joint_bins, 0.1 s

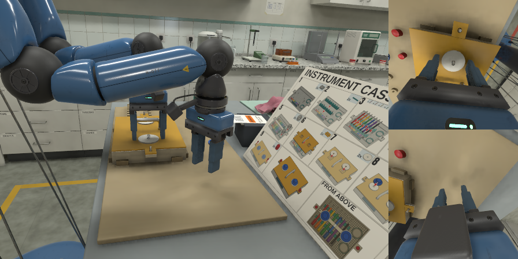R joints 3 19 84 0 -103 -35, 552 -243 71, 0 0 -100, 53 -85 0, 38. L joints -38 16 88 1 -103 128, 438 -70 69, 0 -3 -100, -100 0 0, 65. Torso joints 782. Base. Camera 395 -731 355, 23 90 -38, 97 -23 6

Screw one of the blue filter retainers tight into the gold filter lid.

121 132 122 128 130 123 104 133 127 136 128 121 125 102 128 128 128 128
